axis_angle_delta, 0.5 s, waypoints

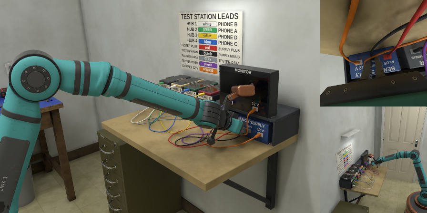R 972 -236 43, 84 -6 -54, 7 100 0, 10. Camera 67 -878 535, 59 74 -33, 77 -64 -7

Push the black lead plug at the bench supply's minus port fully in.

position: -0.8 0.1 -0.2; rotation: 0.84 0.54 0.10 0.1; gripper: 0.0
